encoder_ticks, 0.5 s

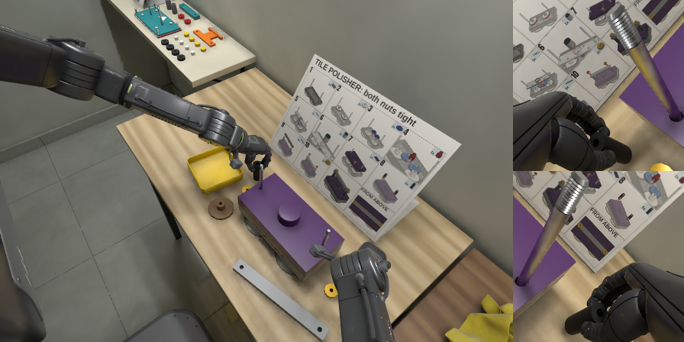R joints 37 32 -74 72 16 -37 58, 541 -172 65, 0 0 -100, 99 13 0, 16, tips 13 24 104, 20 51 105, 5 53 105, -8 34 51, -17 33 46. L joints 38 34 -76 72 18 -35 58, 541 184 65, 0 0 -100, -99 15 0, 16, tips 13 -24 105, 20 -51 105, 5 -54 105, -8 -34 53, -18 -33 48. Torso joints 942. Base. Camera 213 -239 724, 38 49 -79, 80 -60 0
2468,2417,1208,2866,2233,1629,2705,16,13,24,104,20,51,105,5,53,105,-8,34,51,-17,33,46,2481,2437,1185,2866,2247,1653,2703,16,13,-24,105,20,-51,105,5,-54,105,-8,-34,53,-18,-33,48,942,0,0,2048

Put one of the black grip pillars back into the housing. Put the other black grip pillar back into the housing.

2492,2455,1199,2944,2259,1580,2709,1,14,38,100,19,44,103,5,46,102,-8,34,49,-17,33,44,2499,2473,1187,2941,2272,1606,2697,1,14,-34,102,19,-45,104,5,-48,103,-8,-34,50,-18,-33,45,941,0,0,2048
